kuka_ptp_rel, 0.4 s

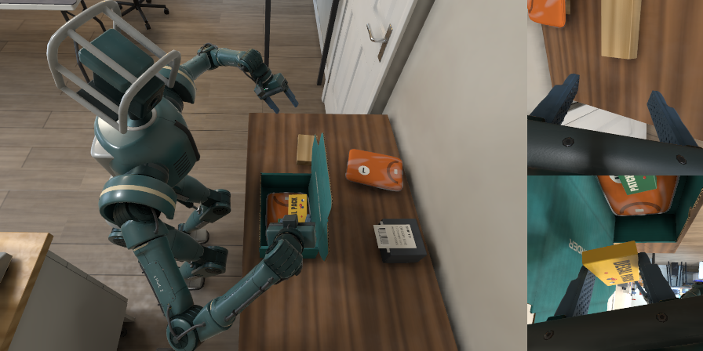R joints 47 56 -17 108 105 -87 131, 456 -225 206, 25 72 -64, -96 10 -26, 50. L joints 41 67 -23 131 -111 82 -61, 449 259 149, 60 -23 -77, -72 27 -64, 80. Torso joints 285. Base. Camera 355 -583 959, 1 55 -83, 100 0 1

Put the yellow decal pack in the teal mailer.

R: PTP_REL {A1 4.23, A2 -9.74, A3 -13.51, A4 1.93, A5 -11.33, A6 0.81, A7 15.69}
R: GRIP(39.8)
